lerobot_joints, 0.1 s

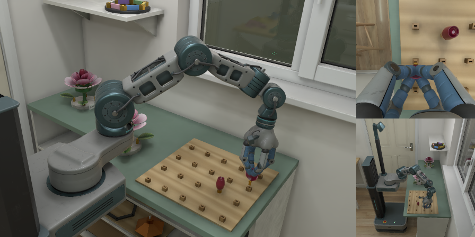R joints -4 47 50 73 17 64 -103, 514 -331 87, -19 0 -98, 70 71 -14, 4, tips 0 -9 157, 9 0 158, 0 14 156, -14 0 156. Torso joints 577. Base. Camera -416 -664 771, 73 51 -47, 59 -81 4
{"j1.pos": -4.3, "j2.pos": 47.1, "j3.pos": 50.3, "j4.pos": 73.0, "j5.pos": 17.1, "j6.pos": 63.8, "j7.pos": -102.7, "grip.pos": 2, "thumb_x.pos": 0.0, "thumb_y.pos": -9.2, "thumb_z.pos": 156.7, "index_x.pos": 9.2, "index_y.pos": 0.0, "index_z.pos": 157.5, "middle_x.pos": 0.0, "middle_y.pos": 13.7, "middle_z.pos": 155.9, "ring_x.pos": -13.5, "ring_y.pos": 0.0, "ring_z.pos": 156.3, "t1.pos": 577.3, "forward.pos": 0.0, "left.pos": 0.0, "turn_left.pos": 0.0}

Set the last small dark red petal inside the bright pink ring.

{"j1.pos": -4.1, "j2.pos": 46.9, "j3.pos": 49.5, "j4.pos": 73.0, "j5.pos": 17.5, "j6.pos": 64.5, "j7.pos": -103.0, "grip.pos": 0, "thumb_x.pos": 0.0, "thumb_y.pos": 11.6, "thumb_z.pos": 142.7, "index_x.pos": -22.8, "index_y.pos": 0.0, "index_z.pos": 133.3, "middle_x.pos": 0.0, "middle_y.pos": -14.1, "middle_z.pos": 137.1, "ring_x.pos": 15.2, "ring_y.pos": 0.0, "ring_z.pos": 136.5, "t1.pos": 577.4, "forward.pos": 0.2, "left.pos": 0.0, "turn_left.pos": 0.0}
